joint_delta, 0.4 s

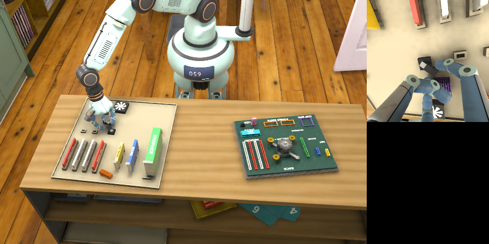R joints 41 51 80 20 48 80, 477 -354 34, 13 17 -98, -70 -68 -21, 36, tips 0 28 101, 22 11 145, -22 12 146. Torso joints 320. Base. Camera 1474 85 1176, -67 -9 -74, -8 100 -4

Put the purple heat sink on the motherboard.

R500493501498505502499t500500498i500501502m501500501
